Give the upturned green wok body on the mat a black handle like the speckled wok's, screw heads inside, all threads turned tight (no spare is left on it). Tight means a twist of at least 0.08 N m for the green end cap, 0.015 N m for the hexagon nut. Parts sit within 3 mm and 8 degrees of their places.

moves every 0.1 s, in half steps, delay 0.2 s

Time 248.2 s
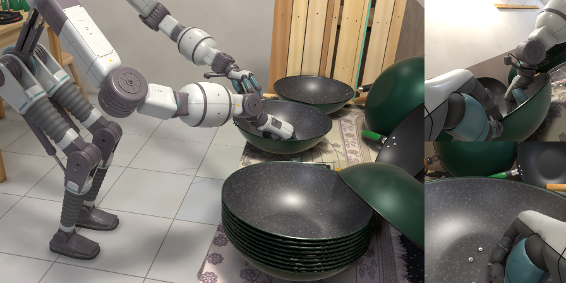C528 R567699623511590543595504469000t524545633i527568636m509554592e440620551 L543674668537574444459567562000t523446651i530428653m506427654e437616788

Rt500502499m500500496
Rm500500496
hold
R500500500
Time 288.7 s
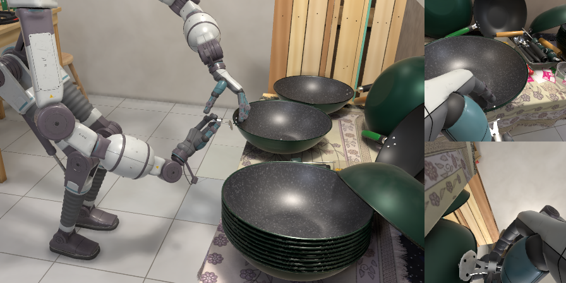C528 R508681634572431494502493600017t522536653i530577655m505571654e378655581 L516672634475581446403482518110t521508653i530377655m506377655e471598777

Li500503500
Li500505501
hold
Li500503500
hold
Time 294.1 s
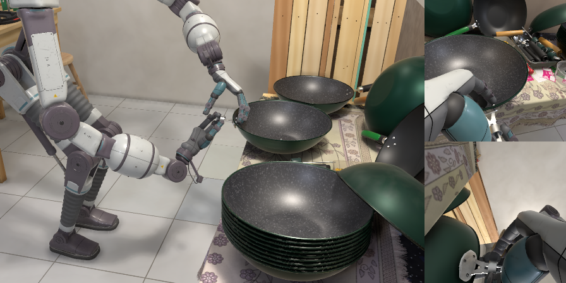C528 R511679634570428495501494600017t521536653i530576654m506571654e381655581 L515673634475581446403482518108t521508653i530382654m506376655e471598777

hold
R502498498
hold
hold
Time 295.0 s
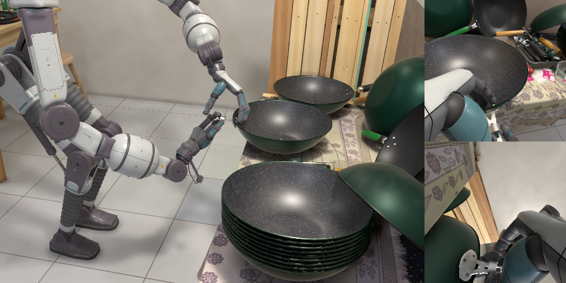C528 R511679634570429495501494600018t521536653i530576654m506571654e381655581 L515673634475581446403482518108t521508653i530382654m506376655e471598777

R500498502 Li500501500
Li500500499
R502500502 Li501497498
R502500502 Li502496498
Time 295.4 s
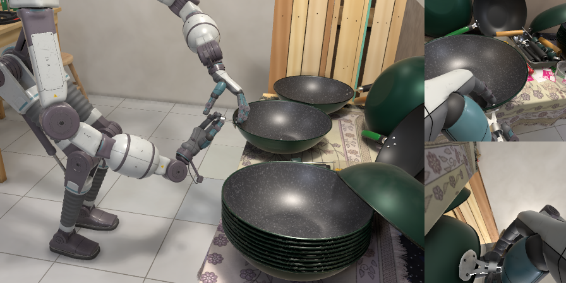C528 R512679634570429495501494600018t521536653i530576654m506571654e381655581 L515673634475581446403482518108t521508653i529382655m506376655e471598777

Li501499499
Li500502501
R502500498t504515497 Li499503501
hold
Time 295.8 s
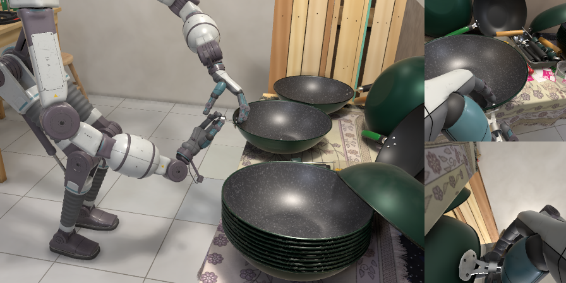C528 R512679634570429495501494600018t521536653i530576654m506572654e382655581 L515673634475581446403482518109t521508653i531380653m506376655e471598777

hold
R502498500 Li500502501
Li500503501
Li500504501
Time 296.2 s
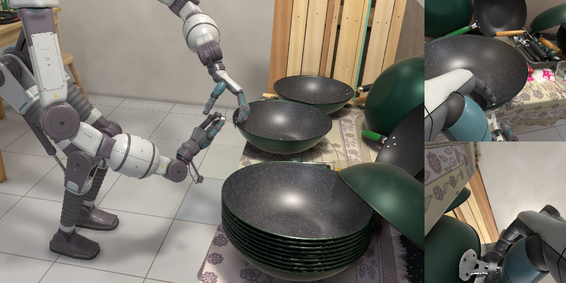C528 R512679634570429495501494600018t522535653i530576654m506571654e382655581 L515673634475581446403482518109t521508653i530381654m506376655e471598777

Li499504501
Li499504501
hold
Li499504500
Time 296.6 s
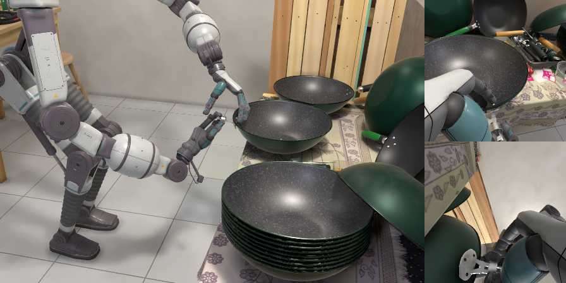C528 R512679634570429495501494600018t522535653i530576654m506572654e382655581 L515673634475581446403482518108t521508653i530382655m506376655e471598777

R502498502500500498500t504519495i500485495m500496498 Li499502499
R500500502499500496500t505528491i500480492m500493497 Li500500499
R500500502499502494500t505529490i499479492
R500502500500502492500t505530490i499477492m500491497 Li501500500
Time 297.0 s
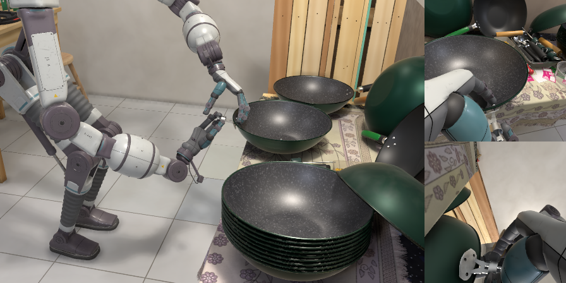C528 R512679634569428495501494600018t522536653i530576654m506572654e382655581 L515673634475581446403482518108t521508653i529383654m506376655e471598777

R500502500500502492500 L500500500i501500500
R498502502498500492500 Li501500501
R498500502498500492500 Li501501501
R500500500501502494500 Li500501501
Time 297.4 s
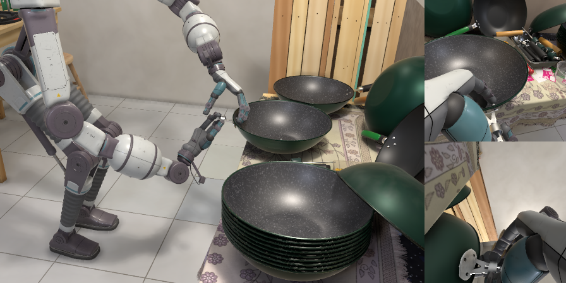C528 R511679634565424495501494600016t522536653i531575655m506570655e385655583 L515673634475581446403482518109t521508653i530382654m506376655e471598777

hold
L500500500i499500500
hold
hold
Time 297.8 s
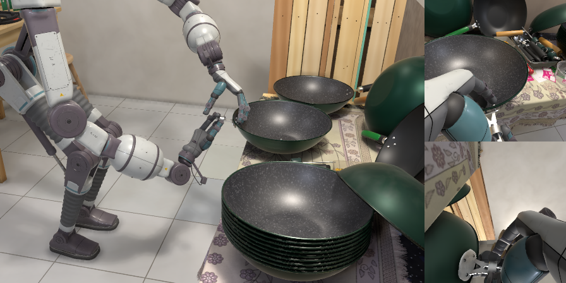C528 R511679634563422494502494600016t522536653i531575655m506570655e386655585 L515673634475581446403482518108t521508653i530382655m506376655e471598777

hold
hold
R502500498
hold
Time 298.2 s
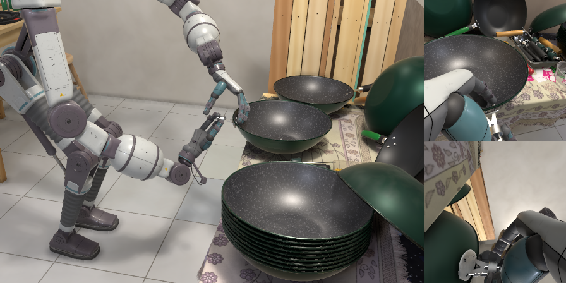C528 R511679634563422494502494600016t522536653i531575655m506570655e386655585 L515673634475581446403482518108t521508653i530382655m506376655e471598777

hold
hold
R502498502
R503498504
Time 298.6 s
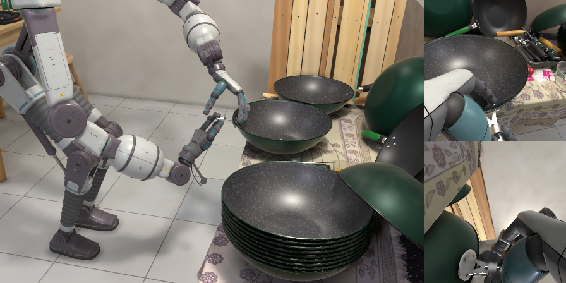C528 R511680634563422494502494600016t522536653i531575655m506570655e386655585 L515673634475581446403482518108t521508653i530382655m506376655e471598777

hold
R500500502 Li500500499
hold
R500498500
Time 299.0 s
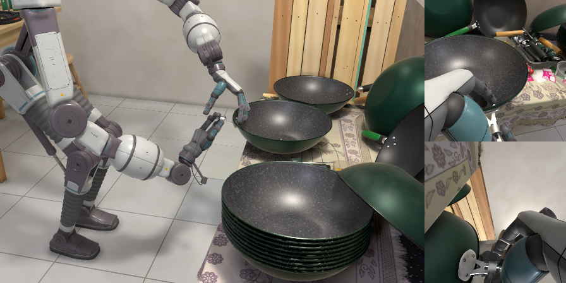C528 R512679634563422494502494600016t522536653i531575655m506570655e387655585 L515673634475581446403482518108t521508653i530382655m506376655e471598777

hold
R500498498
Li500500501
R502500498
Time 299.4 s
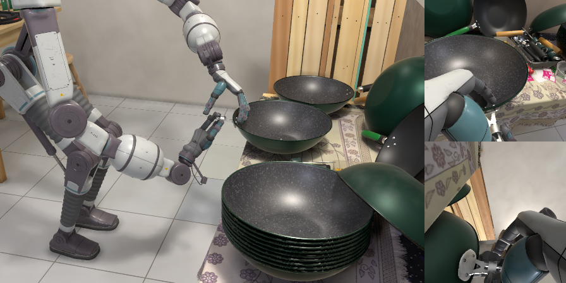C528 R511679634563422494502494600016t522536653i531575655m506570655e386655585 L515673634475581446403482518108t521508653i530382654m506376655e471598777

hold
hold
R502498502
hold
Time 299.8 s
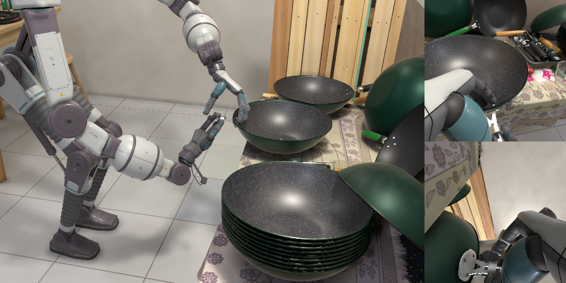C528 R511679634563422494502494600016t522536653i531575655m506570655e387655585 L515673634475581446403482518108t521508653i530382655m506376655e471598777

hold
L500500500500500502500
hold
hold
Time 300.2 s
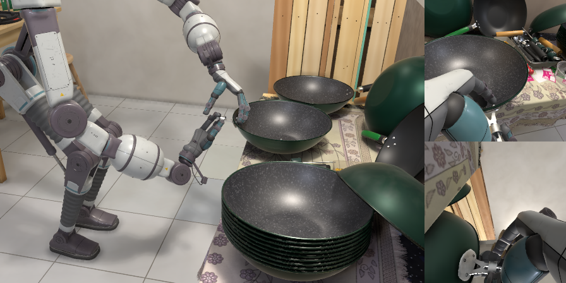C528 R512679634563422494502494600016t522536653i531575655m506570655e387655585 L515673634475581446403482518109t521508653i530382655m506375654e471598777

hold
R500498502
hold
R500500502
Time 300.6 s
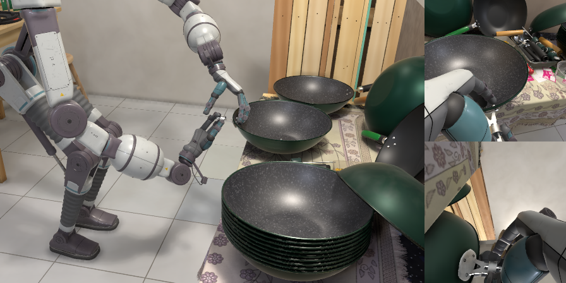C528 R512679634563422494502494600016t522536653i531575655m506570655e387655585 L516673634475581447403482518109t521508653i530382655m506375654e471598777

R500500502
hold
R500498502
hold
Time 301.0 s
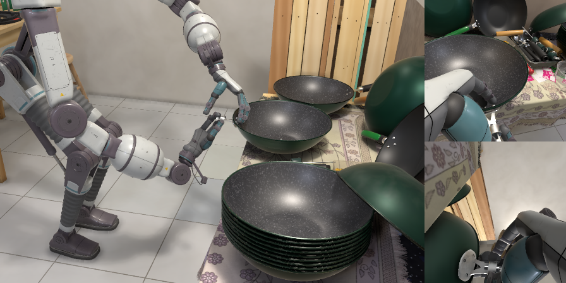C528 R512679635563422494502494600016t522536653i531575655m506570655e387655585 L515673634475581447403482518109t521508653i530382655m506375654e471598777

Rt506531489i498477490m501492495
hold
R502498500
R500498498i500478491
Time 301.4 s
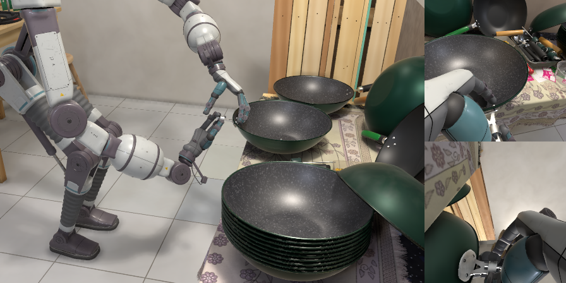C528 R512679635563422494502494600016t522536653i529575654m506570654e387655585 L515673634475581447403482518108t521508653i530382655m506376655e471598777

hold
R500500498
Rm501494497
hold
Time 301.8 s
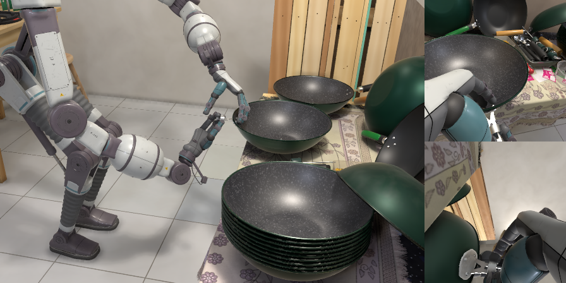C528 R512679634563422494502494600016t523536653i528576654m506569654e386655585 L515673634475581447403482518108t521508653i530382655m506376655e471598777

hold
Rt503531489
R502500502
R502498502
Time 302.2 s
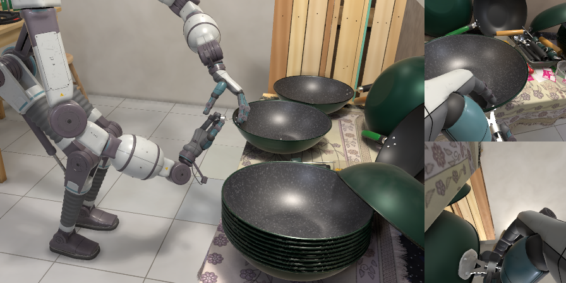C528 R512679634563422494502494600016t524536653i528576654m507569654e387655585 L515673634474581447403482518108t521508653i530382655m506376655e471598777

R502498500
hold
R502498500
R504498499
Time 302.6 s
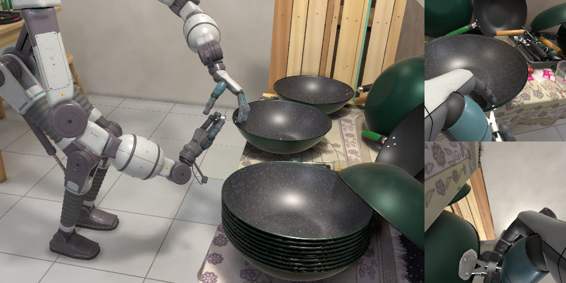C528 R512679634563422494502494600016t523536653i528576654m507570654e387655585 L515673634474581447403482518108t521508653i530382655m506377655e471598777

hold
hold
hold
R502498500t503530490
